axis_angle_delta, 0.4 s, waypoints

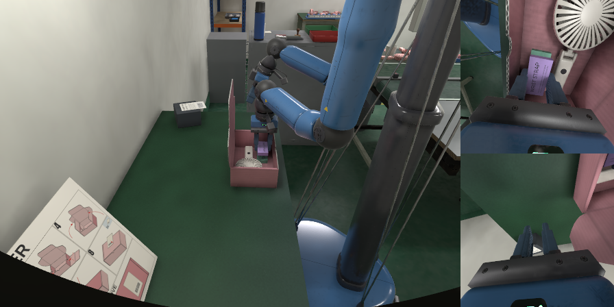R 421 -198 161, 40 8 -92, -21 98 0, 22. L 319 -21 50, 0 0 -100, 96 27 0, 38. Base. Camera 131 895 648, 27 -78 -56, -95 -33 -1

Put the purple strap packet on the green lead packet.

right position: 0.0 0.0 0.0
left position: 0.0 0.0 -1.4; rotation: -0.70 -0.72 -0.03 0.2; gripper: 3.1
base: 0.0 0.0 0.0
